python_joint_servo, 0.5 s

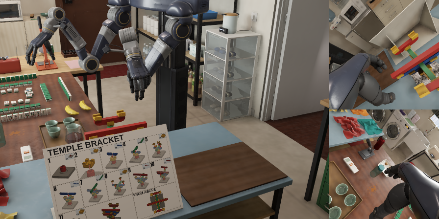R joints 12 45 4 104 7 -113 -11, 520 -281 319, 0 0 -100, 100 0 0, 96, tips 15 -12 123, 21 106 124, 4 106 125, -13 107 122, -28 104 102. L joints -27 43 33 110 -60 -110 22, 450 306 293, -1 0 -100, -40 -91 1, 61, tips 15 -9 125, 24 -85 125, 6 -85 126, -10 -40 66, -22 -39 60. Torso joints 687. Base. Camera 1340 1281 837, -67 -61 -42, -68 73 1
right.servo_j([0.201, 0.781, 0.074, 1.816, 0.119, -1.967, -0.188])
right.gripper.move(0.096)
right.move_thumb(0.015, -0.012, 0.123)
right.move_index(0.021, 0.106, 0.124)
right.move_middle(0.004, 0.106, 0.125)
right.move_ring(-0.013, 0.107, 0.122)
right.move_little(-0.028, 0.104, 0.102)
left.servo_j([-0.472, 0.747, 0.582, 1.926, -1.045, -1.916, 0.392])
left.gripper.move(0.061)
left.move_thumb(0.015, -0.009, 0.125)
left.move_index(0.024, -0.085, 0.125)
left.move_middle(0.006, -0.085, 0.126)
left.move_ring(-0.010, -0.040, 0.066)
left.move_little(-0.022, -0.039, 0.060)
torso.move(0.687)
base.move(0.000, 0.000, 0.000)

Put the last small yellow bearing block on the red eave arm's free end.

right.servo_j([0.201, 0.785, 0.074, 1.815, 0.119, -1.970, -0.188])
left.servo_j([-0.483, 0.775, 0.637, 1.955, -1.078, -1.882, 0.318])
left.gripper.move(0.070)
left.move_thumb(0.015, -0.004, 0.124)
left.move_index(0.024, -0.090, 0.125)
left.move_middle(0.006, -0.089, 0.125)
torso.move(0.686)
